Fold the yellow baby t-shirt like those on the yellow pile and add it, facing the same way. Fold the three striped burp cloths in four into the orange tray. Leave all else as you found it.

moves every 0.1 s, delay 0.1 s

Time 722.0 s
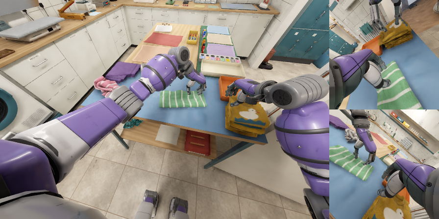C553 R571591331499599517495483598036t515521624i521572625m504572625r487573622e598585239 L541607356500600500400500499036t515479624i521428625m504427625r487427622e470567305

L511503497
L507502498
L502501499
hold
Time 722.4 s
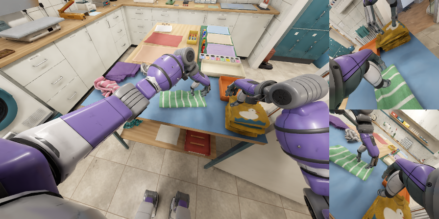C553 R571591331499599517495483598036t515521624i521572625m504572625r487573622e598585239 L544608355500600500400500502036t515479624i521428625m504427625r487427622e472567304

L500500500
B501500500
B508497500
B521491499
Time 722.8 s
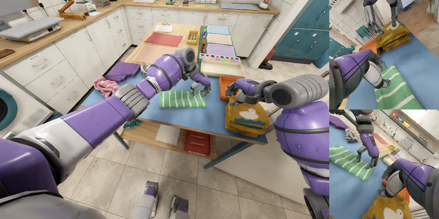C553 R571591331499599517495483598036t515521624i521572625m504572625r487573622e598585239 L545608355500600500400500502036t515479624i521428625m504427625r487427622e473567304

B535484499
B546480499
B552477499
B552477499
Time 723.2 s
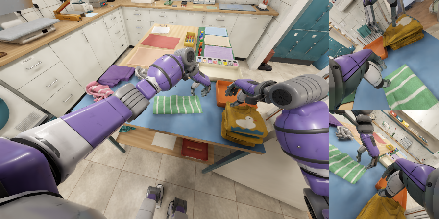C553 R571591331499599517495483598036t515521624i521572625m504572625r487573622e598585239 L545608355500600500400500502036t515479624i521428625m504427625r487427622e472567304

B545480499
B534485499
B520491499
hold
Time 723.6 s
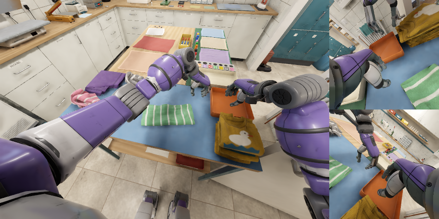C554 R571591331499599517495483598036t515521624i521572625m504572625r487573622e596585237 L544609355499600500400499502036t515479624i521428625m504427625r487427622e471566302

hold
hold
hold
hold
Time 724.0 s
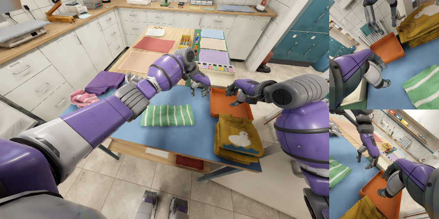C553 R571591331499599517495483598036t515521624i521572625m504572625r487573622e598585239 L545608355500600500400500502036t515479624i521428625m504427625r487427622e473567305

hold
hold
hold
hold
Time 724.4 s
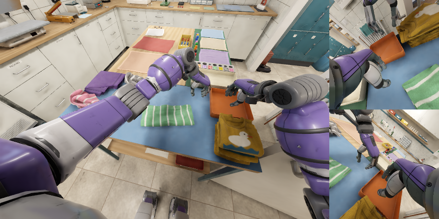C553 R571591331499599517495483598036t515521624i521572625m504572625r487573622e598585239 L545608355500600500400500502036t515479624i521428625m504427625r487427622e473567304

Rt500498500i500502500m500502500r500502500 L492496499500496499500t500499500i500501500m500501500r500501500
R499500500500499500500 L482491498501493498500t500497500i500502500m501500500
R494499500500494499500 L474489497501491497500t500492499i500504499m500502500
R488498500499488499500 L472488497501491497500t500499500i500501500m500500501
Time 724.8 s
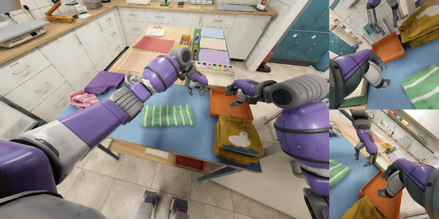C553 R571591331499599517494483598039t515520624i521574625m504574625r487575622e598585239 L540606355502600501400502496034t515477624i521429625m504428625r487428622e467570304

R486499501498486499500 L470488496501491497500t500502500i500499500m500501500
R484499501499485499500 L468487496501491497500t500504501
R482498500499485499500 L466488496501491497500
R481498500499485499500 L463488496501491497500
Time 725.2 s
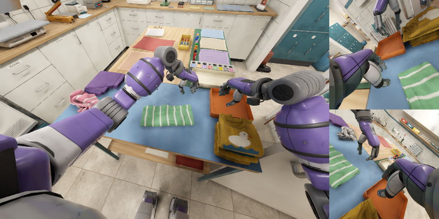C553 R565590331498599515473485595040t515519624i521574625m504574625r487575622e598583241 L527600353506600504402507482034t515477624i521429625m504429625r487428622e453577300

R480499501499485499500 L461489495500491497500
R479499501499486499500 L461490495500492498500
R478499501499486499500 L459491495501492498500
R477500501499485499500 L458492494501491497500
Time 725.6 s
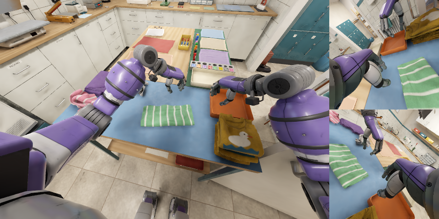C553 R556590331497599513453487587040t515519624i521574625m504574625r487575622e598582246 L511596351510599506405511470034t515478625i521429625m504429625r487428622e439582296

R475501500498485498500 L457493494500491497500
R475501500498485498500 L456493495500491497500
R475501501499485499500 L456495495501491497500
R474502501499486499500 L457496494501492498500
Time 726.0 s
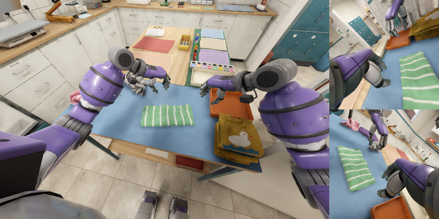C553 R544590331496599510432490573040t515519624i521574625m504574625r487575622e594581254 L490592348514599510412517456034t515478625i521429625m504429625r487428622e420584285

R474503501499486499500 L458496494501492498500
R474504501499486499500 L459497495500491497500
R474506501499485499500 L460499495501491497500e476500474
R474506501499485499500 L461499495501491497500e479500474
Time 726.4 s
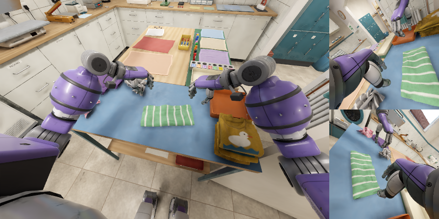C553 R533592331496600507418493557040t515519624i521574625m504574625r487575622e589580261 L472591346516598513419521445034t515478625i521429625m504429625r487428622e408584274

R474507501498486499500 L463499495501491497500e481499474
R474508501499486499500 L465500496501492498500e483499475
R475510500499485499500 L467501496501492498500
R476512500499485499500 L469501496500493498500
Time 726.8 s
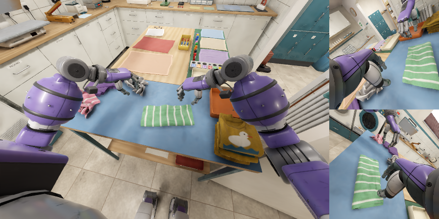C553 R522596331497600504408495538040t515519624i521574625m504574625r487575622e582580267 L457591344519597517427525436034t515478625i521429625m504429625r487428622e401583263

R477513501499486499500 L473500497
R478515501499486499500 L477501497
R480516501499485498500 L487501498
R482517501499485498500 L495501499
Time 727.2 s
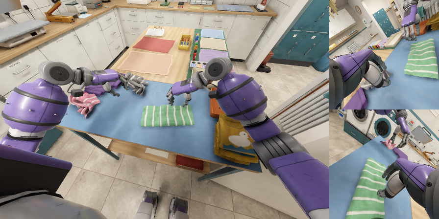C553 R513602332498600502402498517040t515519624i521574625m504574625r487575622e575579272 L448591343519597518430526434034t515478625i521429625m504429625r487428622e397582258

R484518501499485499500
R487519500499486499500
R489520500499489499500
R490519500499493499500
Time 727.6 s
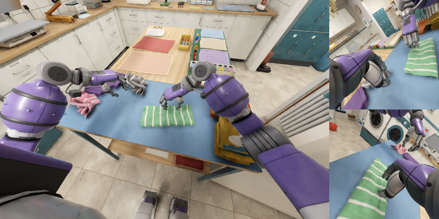C553 R507609332500600501400500499040t515519624i521574625m504574625r487575622e570578275 L448591343519597518430526434034t515478625i521429625m504429625r487428622e397582258

R492520500
R495518500
R497518500
R498517500
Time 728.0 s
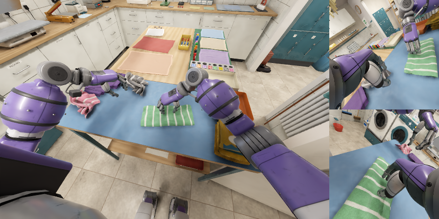C553 R504617332500600500400500495040t515519624i521574625m504574625r487575622e566580275 L448591343519597517430526434034t515478625i521429625m504429625r487428622e397582258

R498516500
R499514500
R499508500
hold
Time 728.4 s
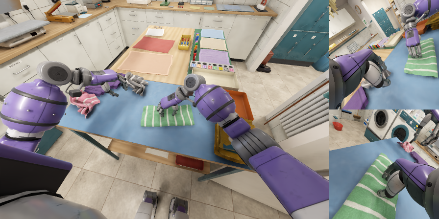C553 R503623332500600500400500495040t515519624i521574625m504574625r487575622e564581274 L448591343519597518430526434034t515478625i521429625m504429625r487428622e397582258

Ri500500501
Rm500501501 L500500501
Rt500504500i500499501m500498501r500497500
Rt500506500i500495500m500496500r500494500
R501503500500500500500i500494500m500495500
Rt500505500i500494500m500495500r500494500
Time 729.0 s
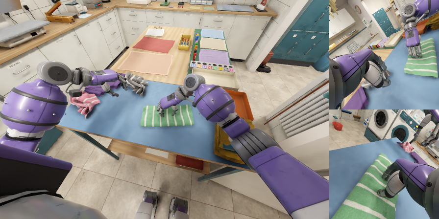C553 R503623332500600500400500495036t515521624i521572626m504572625r487572622e564582274 L448591343519597517430526434034t515478625i521429625m504429625r487428622e397582258

Rt500505500i500494500m500495500r500494500
Rt500505500i500493500m500495500r500494500
Rt500505500i500493500m500495500r500494500
Rt500506500i500493500m500495500r500494500
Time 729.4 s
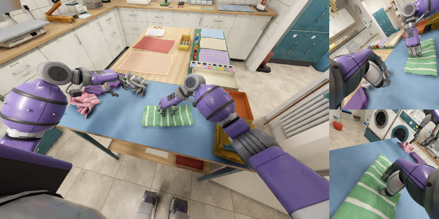C553 R503623332500600500400500494024t515525625i521565626m504565625r487564622e564582274 L448591343519597518430526434034t515478625i521429625m504429625r487428622e397582258

Rt500506500i500492499m500495500r500494500
Rt500506499i500492499m500495500r500494500
Rt500507499i500492499m500495500r500494500
Ri500494500m500495500r500494500
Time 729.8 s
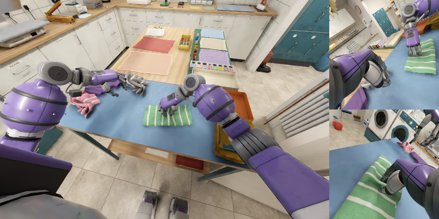C553 R503623332500600500400500494014t515530625i521558626m504559625r487557622e564581274 L448591343519597518430526434034t515478625i521429625m504429625r487428622e397582258

Rt500506500i500494500m500495500r500494499
Rt500501500i500493499m500494500r500494499
Ri500493498m500494500r500495500
Rm500496499
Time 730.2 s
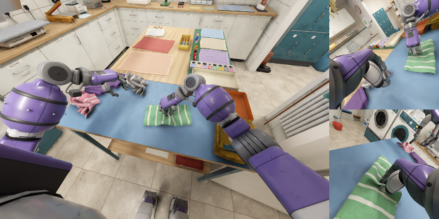C553 R503622332500600500400500494006t515531625i521551626m503554626r487549622e564581274 L448591343519597518430526434034t515478625i521429625m504429625r487428622e397582258

Rt501512497i499494498m501497498
Rt502521494i499491497m501496497
Rt503527491i498488495m501494497
Rm500493497
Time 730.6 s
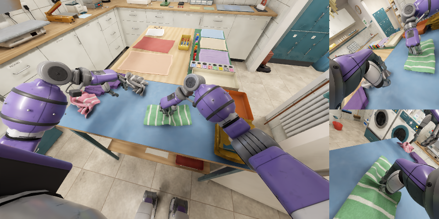C553 R503623332500600500400500494004t515532625i521549625m504554626r487547622e564582274 L448591343519597518430526434034t515478625i521429625m504429625r487428622e397582258

Ri498487495
Rt503525491
hold
Ri502487495m501492497
R501502500
R501498500
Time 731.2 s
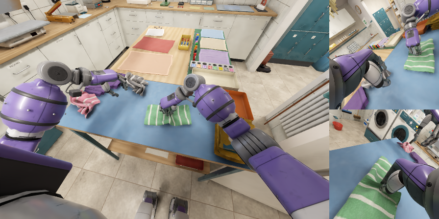C553 R503623332500600500400500494003t513533625i517549625m503553626r487547622e564582274 L448591343519597518430526434034t515478625i521429625m504429625r487428622e397582258

R501492500
R501486501
R500483500
R500481500
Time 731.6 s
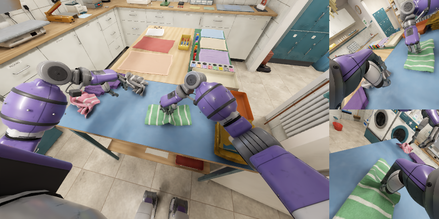C553 R504619332500600500400500495002t513533625i517549625m503553626r487547622e565581275 L448591343519597518430526434034t515478625i521429625m504429625r487428622e397582258

R500480500
R500479500
R500478500
R500477500
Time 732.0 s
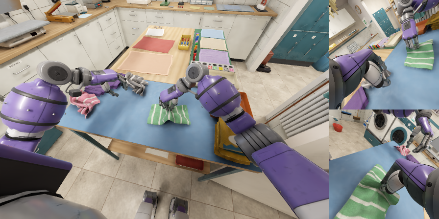C553 R503610332500600500400500495002t513533625i517549625m503553626r487547622e566578276 L448591343519597518430526434034t515478625i521429625m504429625r487428622e397582258

R500478500
R500477500
R500478500
R500478500
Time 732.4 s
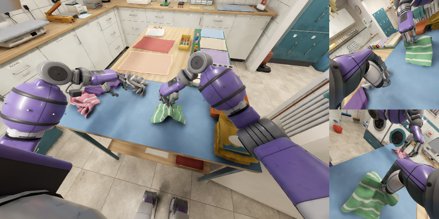C553 R504600332500600500400500495002t513533625i517549625m503553626r487547622e567575279 L448591343519597518430526434034t515478625i521429625m504429625r487428622e397582258

R500480500e504488507
R500481500e508485507
R500482500e506487506
R500485500e502491504
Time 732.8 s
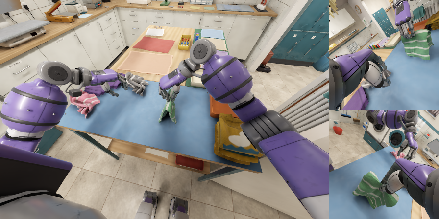C553 R504591332500600500400500495002t513533625i517549625m503553626r487547622e568570282 L448591343519597518430526434034t515478625i521429625m504429625r487428622e397582258

R500488500
R500492500
R500498500
hold
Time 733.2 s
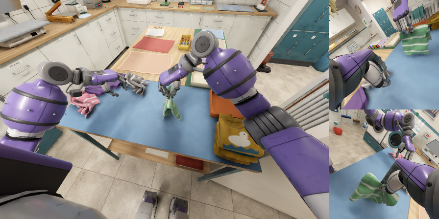C553 R504587332500600500400500495002t513533625i517549625m503553626r487547622e569567283 L448591343519597517430526434034t515478625i521429625m504429625r487428622e397582258

hold
hold
hold
hold
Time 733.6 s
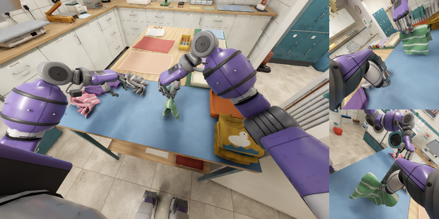C553 R504587332500600500400500495002t513533625i517549625m503553626r487547622e569567283 L448591343519597517430526434034t515478625i521429625m504429625r487428622e397582258

hold
hold
hold
hold
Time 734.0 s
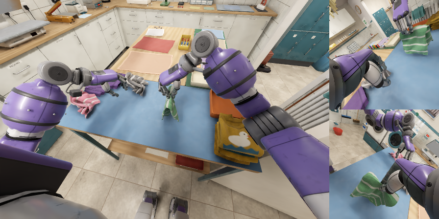C553 R504587332500600500400500495002t513533625i517549625m503553626r487547622e569567283 L448591343519597518430526434034t515478625i521429625m504429625r487428622e397582258

hold
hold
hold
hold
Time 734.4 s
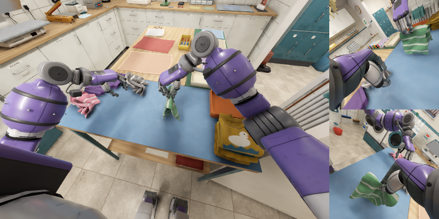C553 R504587332500600500400500495002t513533625i517549625m503553626r487547622e569567283 L448591343519597517430526434034t515478625i521429625m504429625r487428622e397582258

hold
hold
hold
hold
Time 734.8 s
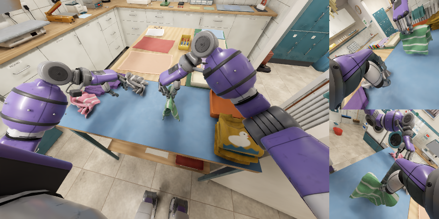C553 R504587332500600500400500495002t513533625i517549625m503553626r487547622e569567283 L448591343519597517430526434034t515478625i521429625m504429625r487428622e397582258

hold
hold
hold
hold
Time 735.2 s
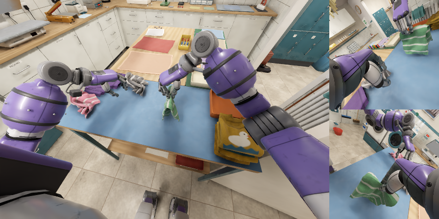C553 R504587332500600500400500495002t513533625i517549625m503553626r487547622e569567283 L448591343519597517430526434034t515478625i521429625m504429625r487428622e397582258

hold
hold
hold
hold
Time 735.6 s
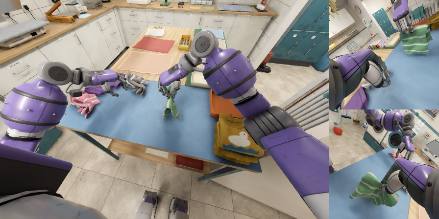C553 R504587332500600500400500495002t513533625i517549625m503553626r487547622e569567283 L448591343519597517430526434034t515478625i521429625m504429625r487428622e397582258

L501500500
R502500499 L502500499 B500502500
R504500498 L504500498 B501504500
R505500497 L505501497 B502506500
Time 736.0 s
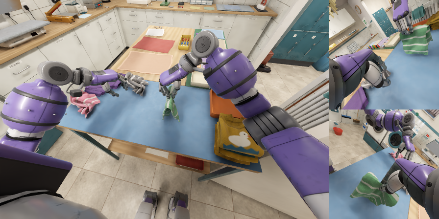C553 R504587332500600500400500495002t513533625i517549625m503553626r487547622e569567283 L448591343519597518430526434034t515478625i521429625m504429625r487428622e397582258

R506500497 L506501497 B502507500
R508500496 L508500496 B502509500
R510500495 L510500494 B503511500
R511500494 L511500493 B504513500
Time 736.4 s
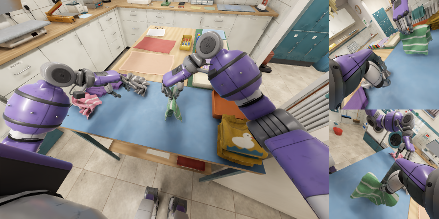C553 R507587330500600500400500495002t513533625i517549625m503553626r487547622e572568282 L452591341519597518430526434034t515478625i521429625m504429625r487428622e398583257

R512500494 L512501494 B504514500
R514500494 L514500494 B504515500
R514500492 L514500493 B504515500
R515500492 L514499492 B504516500
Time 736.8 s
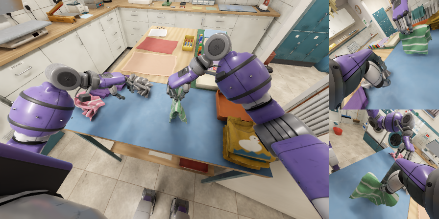C553 R513587327500600500400500495002t513533625i517549625m503553626r487547622e577569279 L457591338519597518430526434034t515478625i521429625m504429625r487428622e400584257

R513500493 L513500493e506506500 B504515501
R514500493 L514500493 B505515501
R514500493 L514500493 B505514500
R513500493 L514500494 B504514500
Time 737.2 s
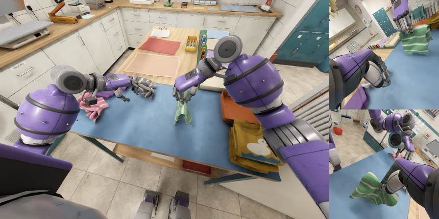C553 R519587324500600500400500495002t513533625i517549625m503553626r487547622e582570275 L464591335519597517430526434034t515478625i521429625m504429625r487428622e402586257

R511500494 L512500494 B503513500
R510500494 L510500494 B503512500
R510500495 L509500495 B503510500
R508500497 L508500497 B502508500
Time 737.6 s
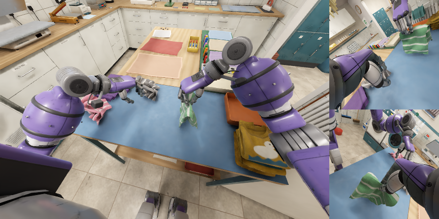C553 R524587321500600500400500495002t513533625i517549625m503553626r487547622e586571272 L468591332519597518430526434034t515478625i521429625m504429625r487428622e403588258

R506500498 L506500497 B502506500
R504500497 L504500497 B501504500
B501503500
hold
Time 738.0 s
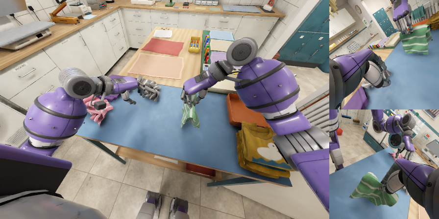C553 R526587320500600500400500495002t513533625i517549625m503553626r487547622e587571271 L470591331519597517430526434034t515478625i521429625m504429625r487428622e404588258

hold
hold
hold
hold
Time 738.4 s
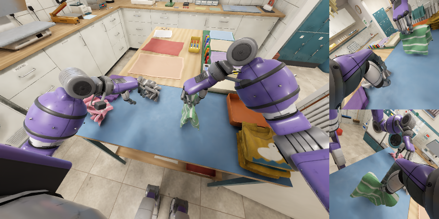C553 R526587320500600500400500495002t513533625i517549625m503553626r487547622e587571271 L470591331519597517430526434034t515478625i521429625m504429625r487428622e404588258

hold
R500500500
hold
hold
